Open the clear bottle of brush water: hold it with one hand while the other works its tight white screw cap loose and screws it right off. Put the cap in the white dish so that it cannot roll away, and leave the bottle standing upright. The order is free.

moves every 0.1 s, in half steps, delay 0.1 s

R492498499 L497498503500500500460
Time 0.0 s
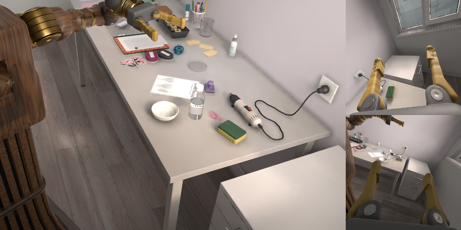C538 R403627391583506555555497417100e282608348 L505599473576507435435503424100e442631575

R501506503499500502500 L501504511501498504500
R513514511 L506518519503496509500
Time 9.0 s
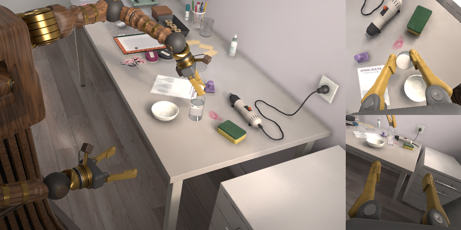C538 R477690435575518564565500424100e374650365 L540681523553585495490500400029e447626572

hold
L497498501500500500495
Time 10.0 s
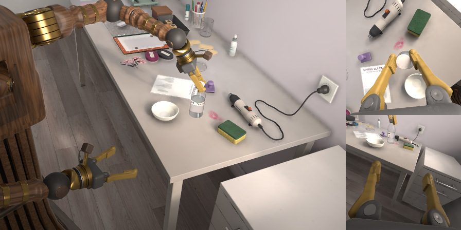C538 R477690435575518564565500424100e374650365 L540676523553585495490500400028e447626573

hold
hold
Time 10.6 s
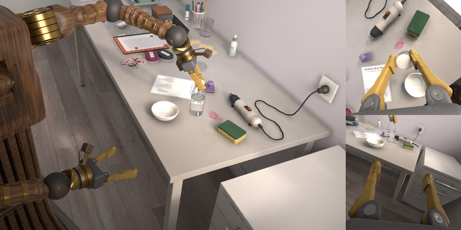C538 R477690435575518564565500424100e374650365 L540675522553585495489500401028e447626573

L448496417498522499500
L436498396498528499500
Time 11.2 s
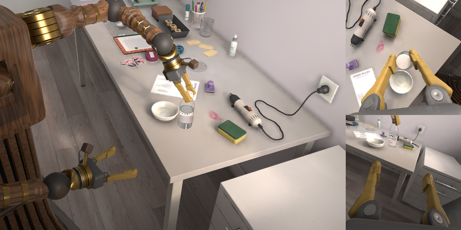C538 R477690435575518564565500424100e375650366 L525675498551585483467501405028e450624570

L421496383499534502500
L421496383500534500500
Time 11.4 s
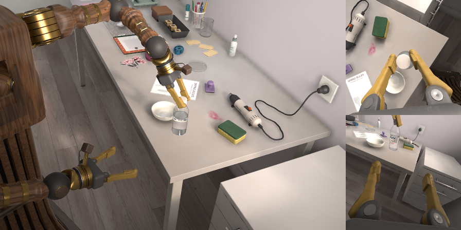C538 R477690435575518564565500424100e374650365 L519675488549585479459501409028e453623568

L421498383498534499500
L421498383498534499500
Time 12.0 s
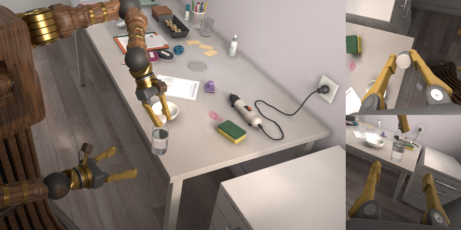C538 R477690435575518564565500424100e374650366 L502674460541585467437501423028e466615555

L424498394498532499500
R494498504 L436496413498526499500
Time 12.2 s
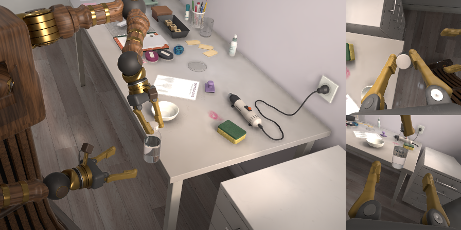C538 R477690435575518564565500424100e374650365 L496674451538585463430500428028e470613548

L451498437500520500500
L470498465
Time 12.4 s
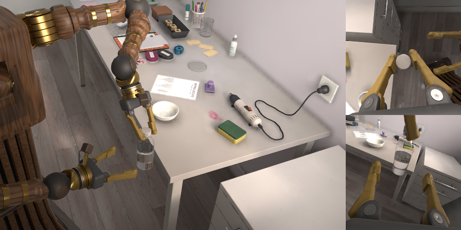C538 R477690435575518564565500424100e374650365 L491674445536585461426500433028e473611543

L482498484
hold
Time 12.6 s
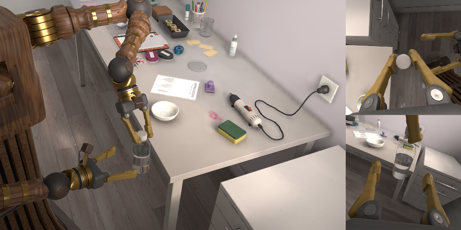C538 R477690435575518564565500424100e374650365 L490674443535585460424500435028e473611541

hold
hold
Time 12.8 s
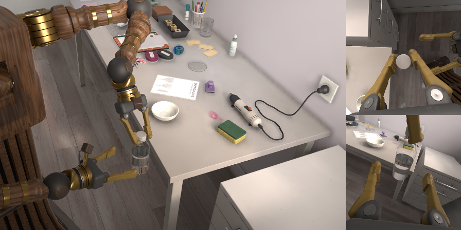C538 R477690435575518564565500424100e374650365 L490674442535585460424500435028e474611540

hold
R512502521
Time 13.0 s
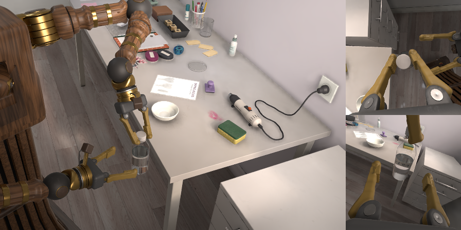C538 R477690435575518564565500424100e374650365 L490674442535585460424500435028e474611540

R532506536
R550510553
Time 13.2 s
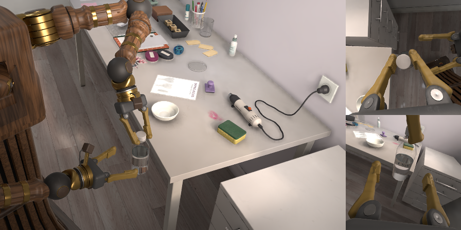C538 R479690436575518564565500424100e375650366 L490674442535585460424500435028e474611540

R559514558
R551512555
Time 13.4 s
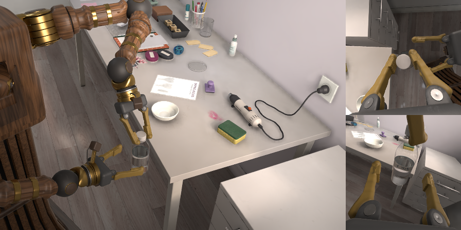C538 R483691440574518564565500424100e379650370 L490674442535585460424500435028e474611540

R542508546
R524502529
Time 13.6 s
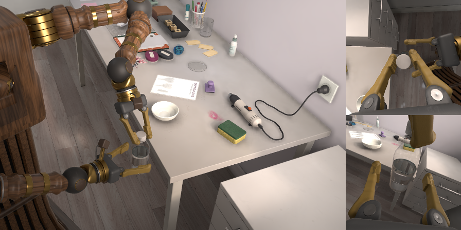C538 R489693445574517564565500424100e386649379 L490674442535585460424500435028e474611540

hold
R497500508
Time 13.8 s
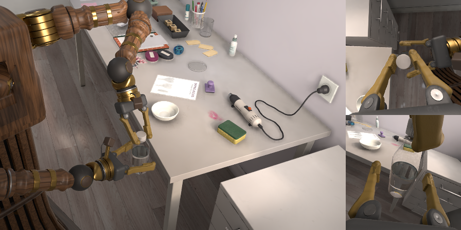C538 R491693446574517564565500424100e387648382 L490674442535585460424500435028e474611540

R494500504500502500465
hold
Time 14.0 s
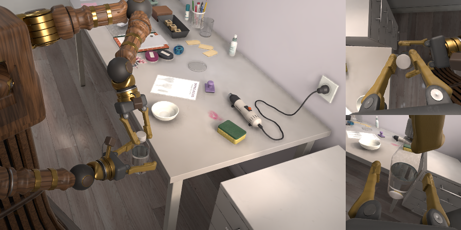C538 R491693446575518564565500424100e387648382 L490674442535585460424500435028e474611540

hold
hold
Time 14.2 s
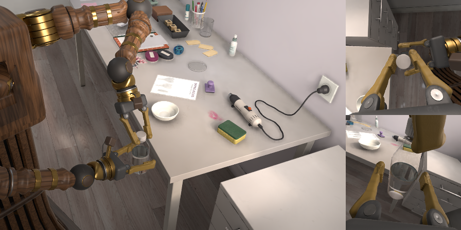C538 R491693446575517564565500424066e387649382 L490674442535585460424500435028e474611540

hold
hold
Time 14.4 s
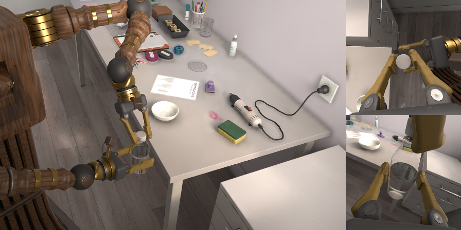C538 R491693446575517564565500424065e387649382 L490674442535585460424500435028e474611540

R491498503500500500483
hold
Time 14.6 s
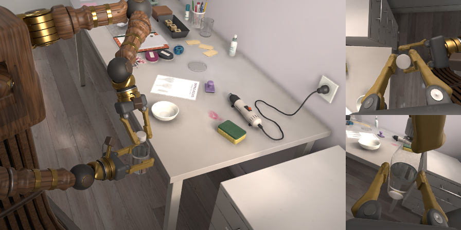C538 R491693446575517564565500424065e387649382 L490674442535585460424500435028e474611540

hold
hold
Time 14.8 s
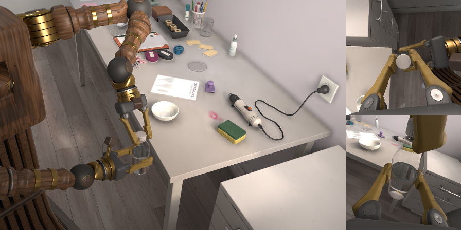C538 R491693446575517564565500424052e387649382 L490674442535585460424500435028e474611540

hold
hold
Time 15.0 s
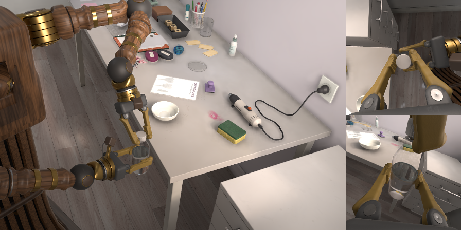C538 R491693446575517564565500424051e387649382 L490674442535585460424500435028e474611540

R492498504500502500496 L497500503500502500519
L497500503503508497500
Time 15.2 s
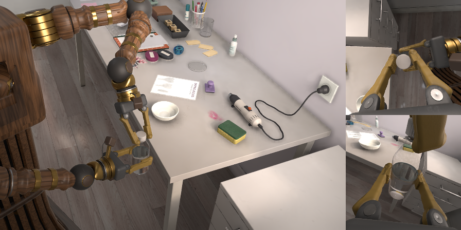C538 R491693446575517564565500424051e387649382 L490674442535585460424500435028e474611540

L497498503516528491500
L497498503529552482500
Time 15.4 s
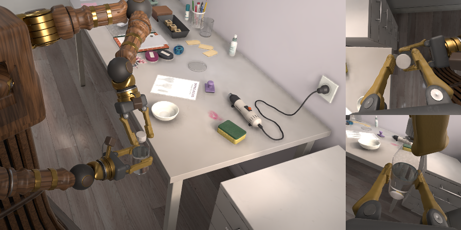C538 R491693446575518564565500424051e387649382 L490675442534585460421502438048e474610540

L497496503542580476500
L497496503549598472500e517476455
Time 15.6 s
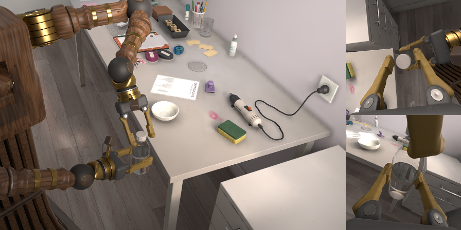C538 R491693446575517564565500424051e387649382 L490674442532587462412513454048e474609539

L496496505552610471500
L494494504551614473500
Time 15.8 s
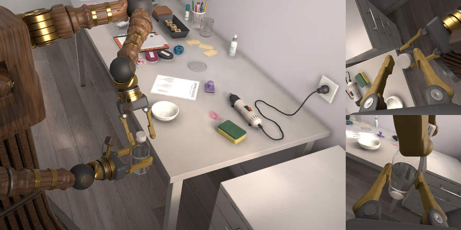C538 R491693446575517564565500424051e387649382 L490674442530589465406522476048e474608538

L494496504549618474500
R491500503 L494494504547620478500
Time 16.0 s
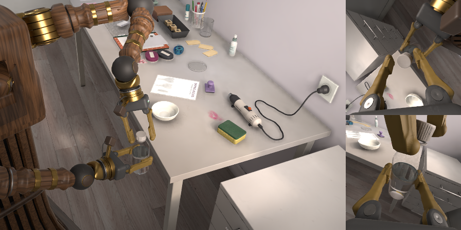C538 R491693446575517564565500424051e387649382 L489674443526591469405530509048e475606536

L494494504545622479500
L494494504544622483500
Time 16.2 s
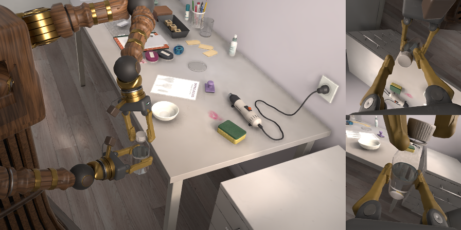C538 R491693446575517564565500424051e387649382 L489674443521594474420532551048e476603533

L494494504541624484500e513482443
L494496506538626487500
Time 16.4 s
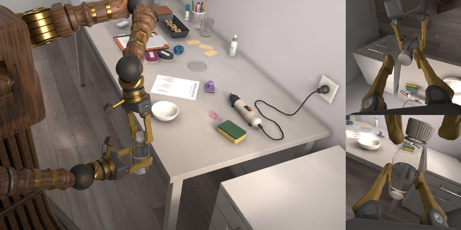C538 R491693446575517564565500424051e387649382 L489673443518596479443528577048e476601530

L494496504535626491500
L496494505534626494500
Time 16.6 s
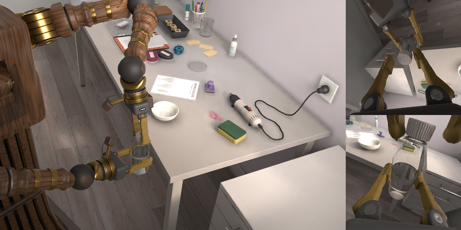C538 R491693446575517564565500424051e387649382 L489673443514598483474520594048e476600528

L494494504531628496500
L494494504528628499500
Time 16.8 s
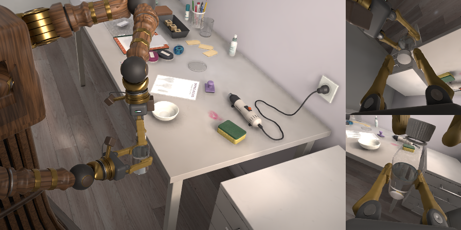C538 R491693446575517564565500424051e387649382 L489673443510599488507512599048e477599526

L494494506525630502500e512504445
L496494507523626506500e512508445
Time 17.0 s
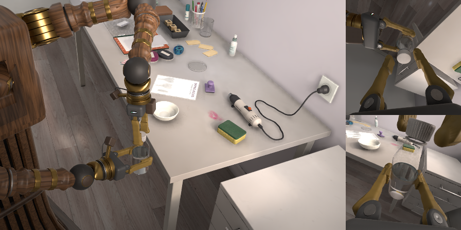C538 R491693446575517564565500424051e387649382 L488672443506599492541505591048e477598524

L496496505519612506500
L494496504515592507500
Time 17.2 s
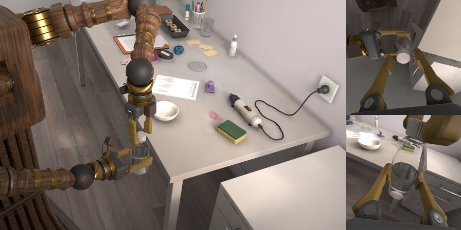C538 R491693446575517564565500424051e387649382 L488672444504600495563502578048e477598523

L495496503509560505500
hold
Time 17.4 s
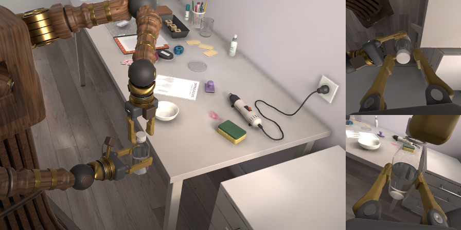C538 R491693446575517564565500424051e387649382 L488672444500600499582500557048e478599520

L497498503502514501500
hold
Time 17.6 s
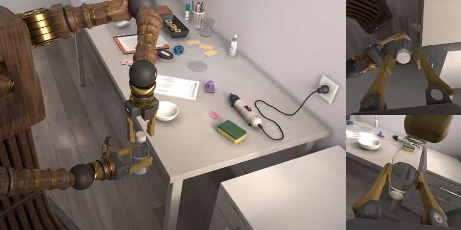C538 R491693446575517564565500424051e387649382 L488672444500600500585500553048e478599520

hold
hold
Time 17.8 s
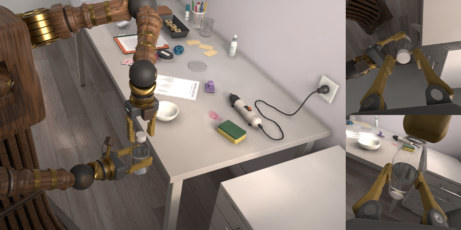C538 R491693446575517564565500424051e387649382 L488672444500600500585500552048e478599520

L496502505500498500490
L498506506500498500477
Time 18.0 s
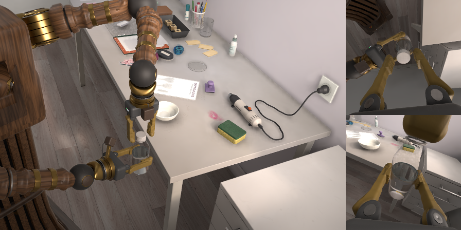C538 R491693446575517564565500424051e387649382 L488672444500600500585500552043e478599520

hold
hold
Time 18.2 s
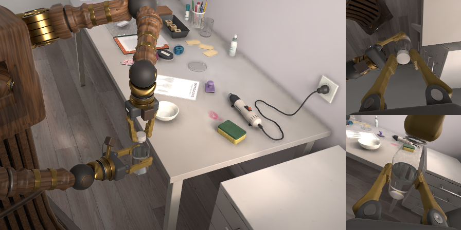C538 R491693446575518564565500424051e387649382 L488673444500600500585500553030e478599520

R492496504500500500500
L497502503501498498494
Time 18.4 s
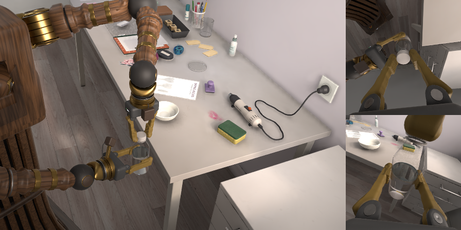C538 R491693446575518564565500424051e387649382 L488673444500600500585501553030e478599520

L497502503501490498500
L497502503501476498500
